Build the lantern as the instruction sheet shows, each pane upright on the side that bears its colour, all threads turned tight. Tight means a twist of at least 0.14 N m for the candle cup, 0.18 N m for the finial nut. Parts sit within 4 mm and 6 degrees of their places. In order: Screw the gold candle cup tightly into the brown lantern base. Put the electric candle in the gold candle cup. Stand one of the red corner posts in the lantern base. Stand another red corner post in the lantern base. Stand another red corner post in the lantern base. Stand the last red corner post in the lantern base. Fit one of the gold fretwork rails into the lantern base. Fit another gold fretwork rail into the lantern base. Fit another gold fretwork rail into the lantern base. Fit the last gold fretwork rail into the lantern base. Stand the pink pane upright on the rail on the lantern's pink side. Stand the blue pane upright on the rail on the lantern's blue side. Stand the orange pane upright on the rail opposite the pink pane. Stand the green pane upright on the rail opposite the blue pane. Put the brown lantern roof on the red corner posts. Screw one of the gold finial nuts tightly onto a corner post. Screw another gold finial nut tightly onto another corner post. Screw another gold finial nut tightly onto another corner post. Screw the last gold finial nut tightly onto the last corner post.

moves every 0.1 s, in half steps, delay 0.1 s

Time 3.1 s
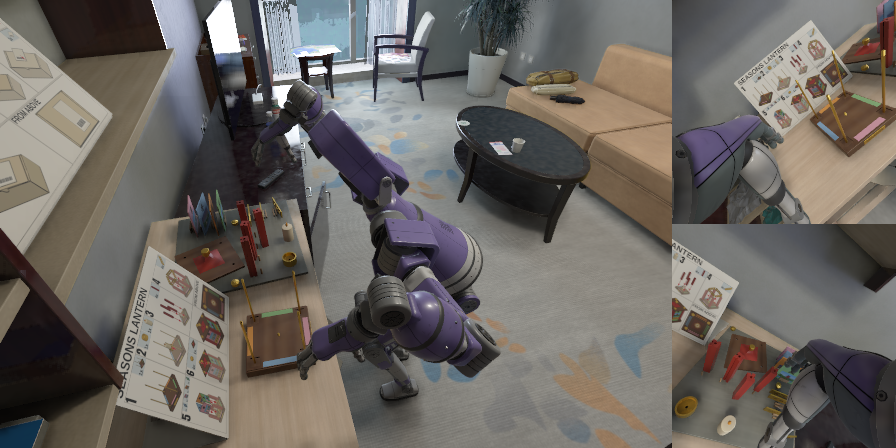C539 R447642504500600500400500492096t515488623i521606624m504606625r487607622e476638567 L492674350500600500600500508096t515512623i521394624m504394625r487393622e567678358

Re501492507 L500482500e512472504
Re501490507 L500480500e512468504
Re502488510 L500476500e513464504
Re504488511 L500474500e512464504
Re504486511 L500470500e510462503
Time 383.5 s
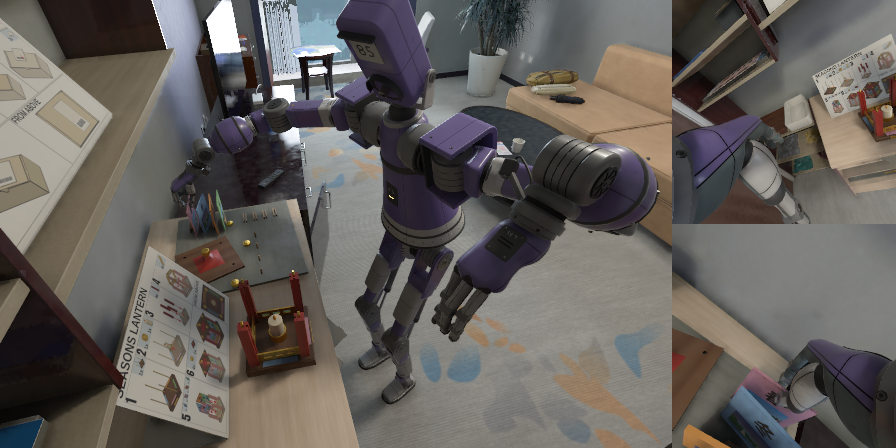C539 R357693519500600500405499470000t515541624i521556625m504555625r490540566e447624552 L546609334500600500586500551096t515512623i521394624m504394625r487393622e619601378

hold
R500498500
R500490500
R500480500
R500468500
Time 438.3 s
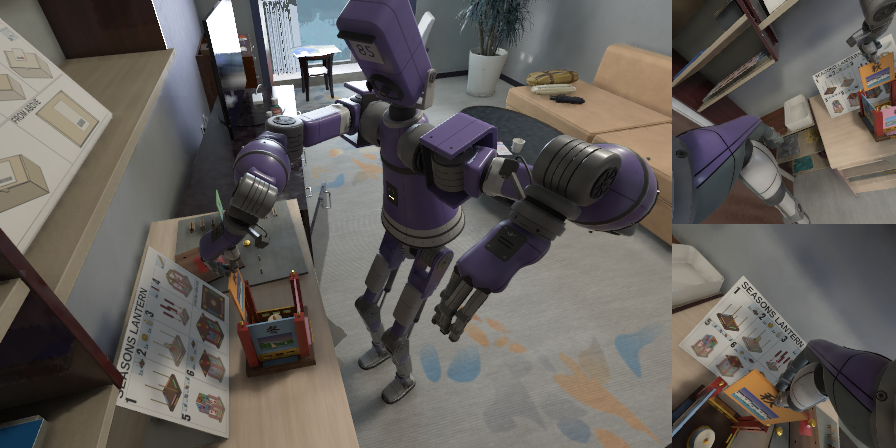C539 R435646390502597523403507478000t514539625i521554625m504554625r490540566e464602460 L546609334500600500586500551096t515512623i521394624m504394625r487393622e619601378

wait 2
R500498500496500503500
R500498500494500504500
R500498500494500504500
R502498501495500502500
hold
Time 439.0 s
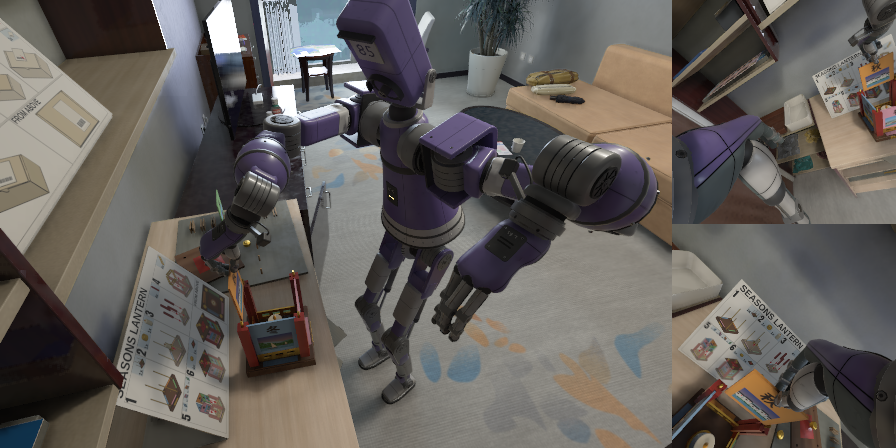C539 R435646390500598519403504478000t514539625i521554625m504554625r490540566e462602463 L546609334500600500586500551096t515512623i521394624m504394625r487393622e619601378

hold
R501500498
hold
hold
hold
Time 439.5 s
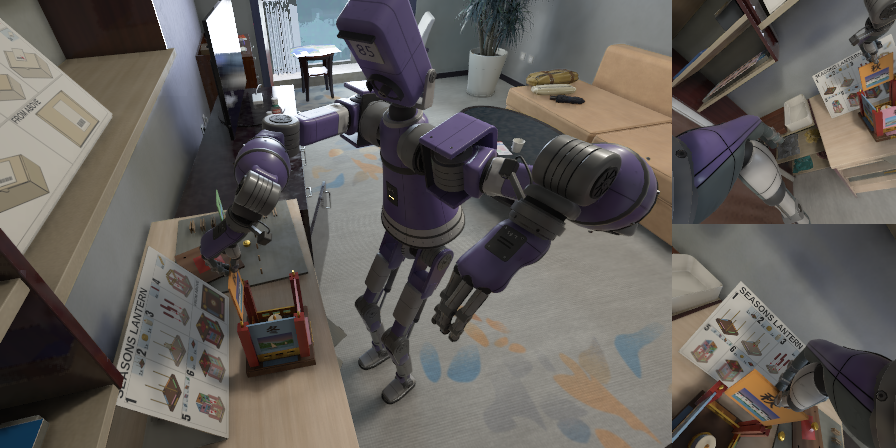C539 R435646390500598518403504478000t514539625i521554625m504554625r490540566e462602463 L546609334500600500586500551096t515512623i521394624m504394625r487393622e619601378

R502496501499500502500
R503492499
R504492500497500501500
R507496499496500503500
R504498500
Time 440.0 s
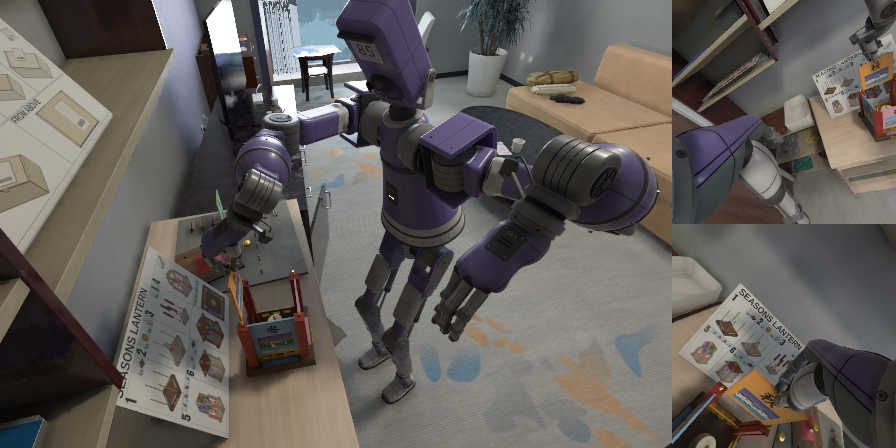C539 R436644390499599517403502478000t514539625i521554625m504554625r490540566e461601463 L546609334500600500586500551096t515512623i521394624m504394625r487393622e619601378

hold
hold
hold
hold
R500502500e502494501
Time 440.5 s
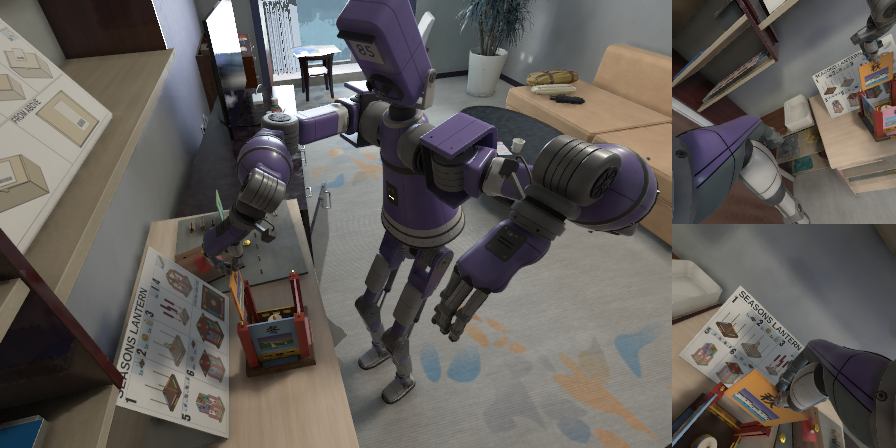C539 R436644390497599516403501478000t514539625i521554625m504554625r490540566e461601463 L546609334500600500586500551096t515512623i521394624m504394625r487393622e619601378

hold
R499502502
hold
R499502502
hold
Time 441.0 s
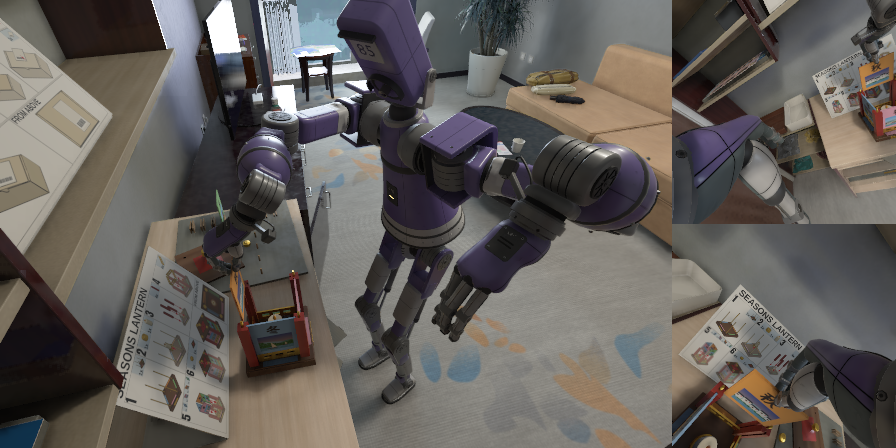C539 R436645390498599516403501478000t514539625i521554625m504554625r490540566e461600464 L546609334500600500586500551096t515512623i521394624m504394625r487393622e619601378

hold
hold
hold
hold
hold
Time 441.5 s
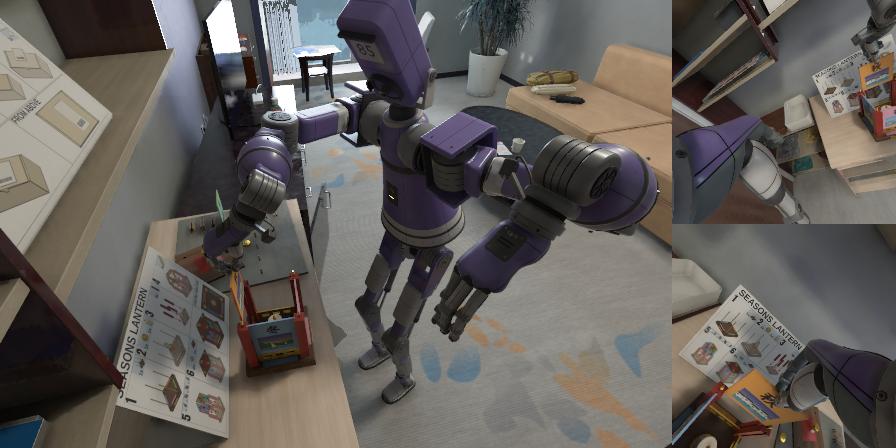C539 R436645390498599516403501478000t514539625i521554625m504554625r490540566e461601464 L546609334500600500586500551096t515512623i521394624m504394625r487393622e619601378

R500504500
R500508500
R500510500
R500508500
R500506500
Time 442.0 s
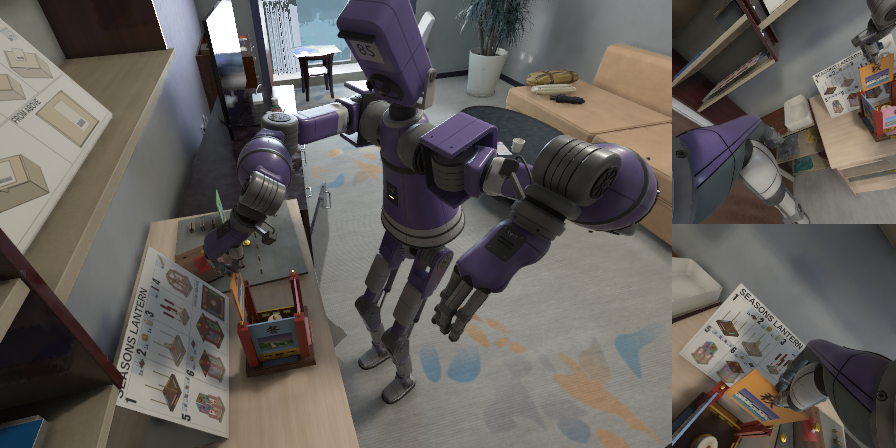C539 R436647390498599516403501478000t514539625i521554625m504554625r490540566e461601464 L546609334500600500586500551096t515512623i521394624m504394625r487393622e619601378

hold
hold
hold
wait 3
R502514501
R502530501
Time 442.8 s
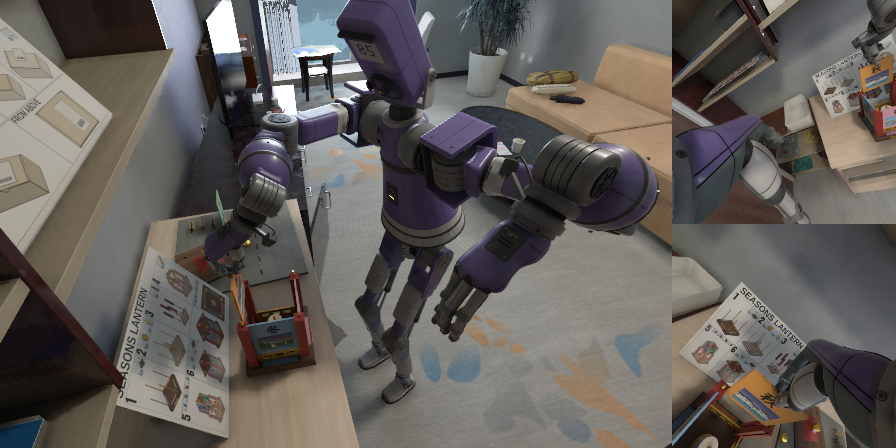C539 R436648390497599516403501478000t514539625i521554625m504554625r490540566e461602464 L546609334500600500586500551096t515512623i521394624m504394625r487393622e619601378

R500548500
R498556499
R500562500
R501562498
R501560498
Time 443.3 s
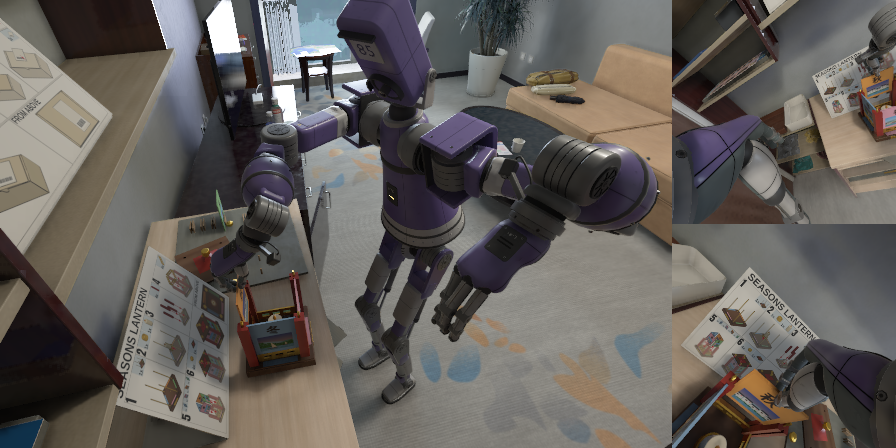C539 R436663390498599516402501478000t514539625i521554625m504554625r490540566e460611464 L546609334500600500586500551096t515512623i521394624m504394625r487393622e619601378

R501562498
R499556502
R502546501498500499500
R500532500
R500522500
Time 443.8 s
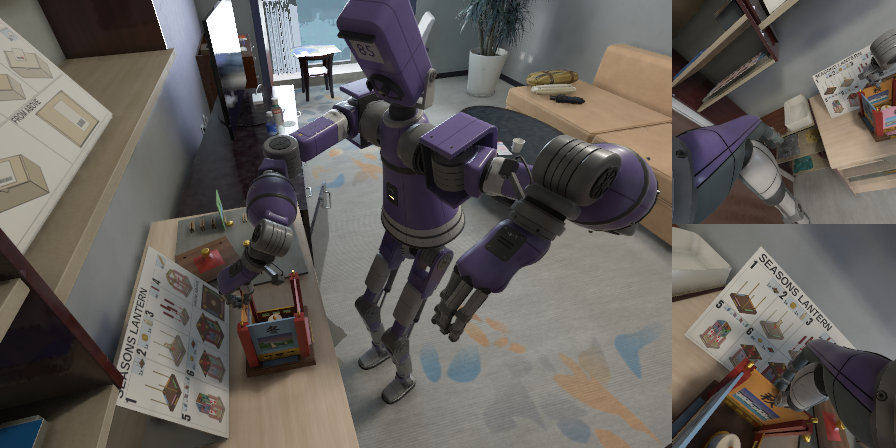C539 R436676390498599516403501478000t514539625i521554625m504554625r490540566e461618464 L545609334500600500586500551096t515512623i521394624m504394625r487393622e619601378

Rt499498499m500501500
R500504500m500502500
Ri500495498
Rt499502498
R502500501t500507497i499495498
Rt501511497i499495498m500499500
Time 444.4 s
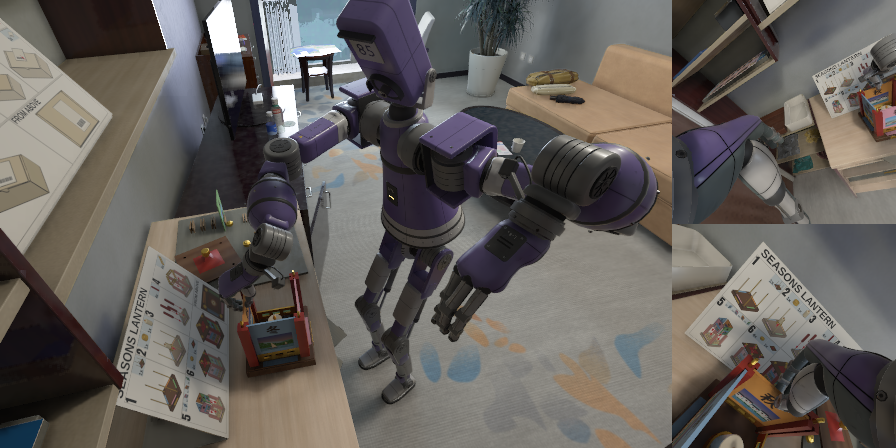C539 R436677390498599515403501478002t514537624i521553625m504556625r490540566e461619463 L545609334500600500586500551096t515512623i521394624m504394625r487393622e619601378

Rt501506499i499496499
Rt500501500i500498499m500499500
Rt500498500i501500500m500501500
Rt500497500i501500500m500502500
Rt500496500i500501500m500503500
Rt500496500i500502500m500504500
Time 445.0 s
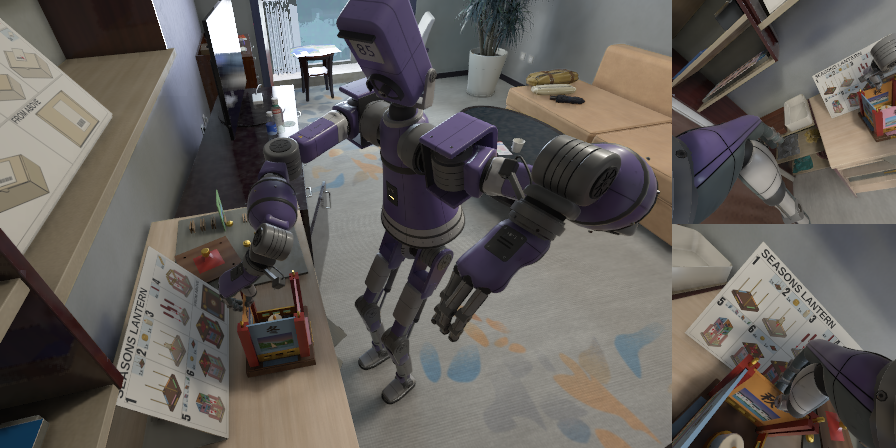C539 R436677390498599515403501478005t513536624i522555625m504557625r490540566e461619464 L546609334500600500586500551096t515512623i521394624m504394625r487393622e619601378

Ri499503499
hold
Ri501503500m500502500
Rt501499500i502503501m501502500
Rm502501500
